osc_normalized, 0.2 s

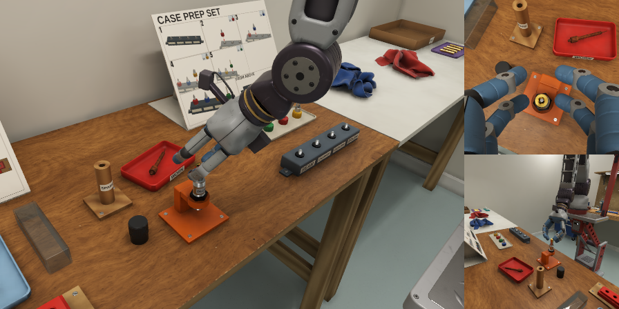R 655 196 147, 57 24 -78, 39 -92 0, 30, tips 18 -23 147, 18 23 146, -18 23 147, -18 -23 146. Camera 272 513 500, 56 -60 -57, -69 -72 8

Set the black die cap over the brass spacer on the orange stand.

[0.002, 0.004, 0.047, -0.006, -0.002, 0.007, 0.53, 0.000, 0.000, 0.000, 0.000, 0.000, 0.000, 0.000, 0.000, 0.000, 0.000, 0.000, 0.000]
